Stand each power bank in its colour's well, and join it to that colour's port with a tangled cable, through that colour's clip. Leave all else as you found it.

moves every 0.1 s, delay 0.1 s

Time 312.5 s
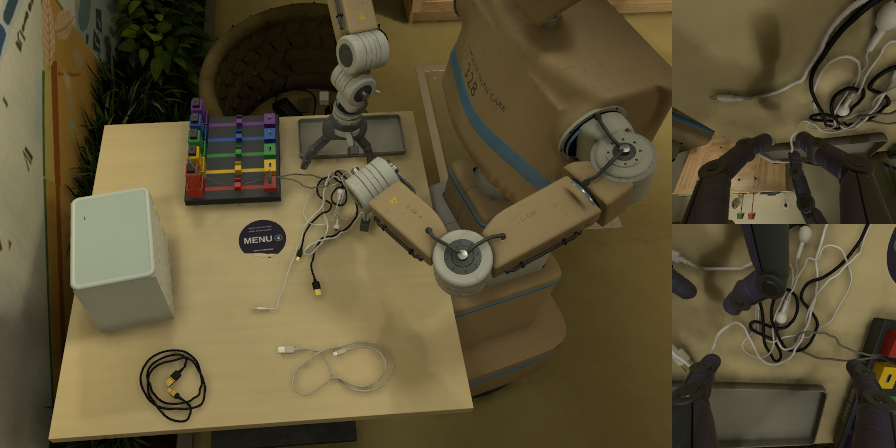C555 R502767472489599500402489485126t500425646i500574647e502666516 L520770459512576563402501518023t500520646i500480646e549712376

L498506511502504500500
R501499500 L501508508
L503509507
L503509507
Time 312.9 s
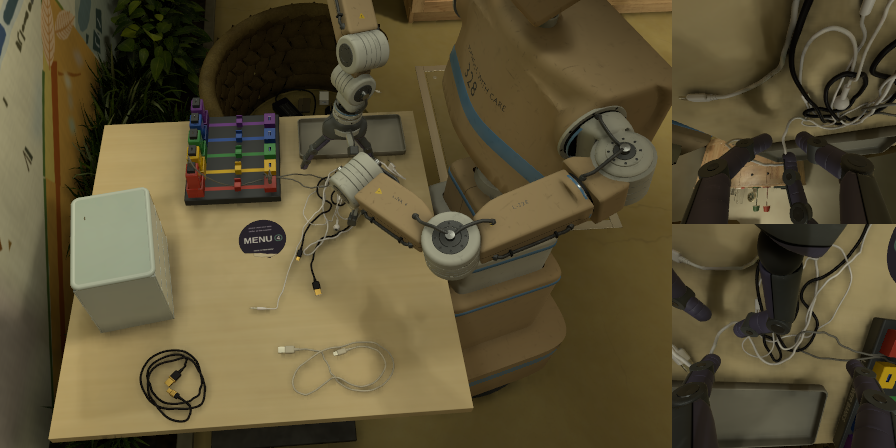C555 R502767472489599499402489485126t500425646i500574647e502667516 L519773464517574565403500526023t500520646i500480646e547712383

L503507506
L502505504
L502502503
hold
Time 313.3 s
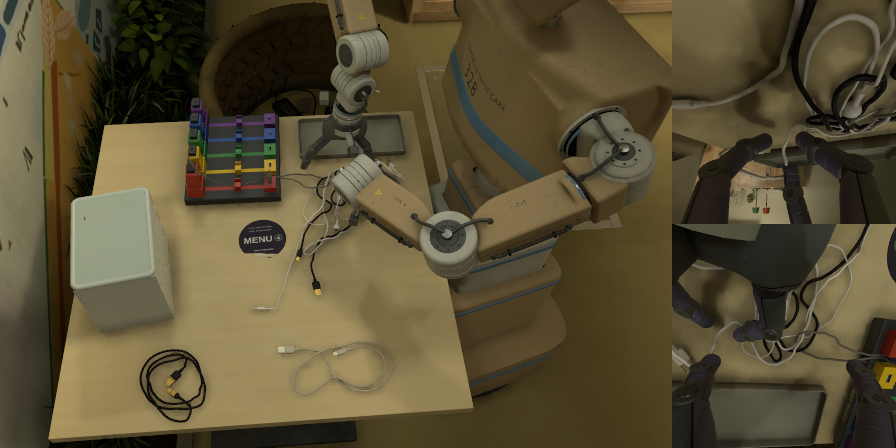C555 R502767472489599499402489485126t500425646i500574647e502667516 L520776466517574565403500525023t500520646i500480646e547715385

hold
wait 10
R501498501
R501496502
R501494502
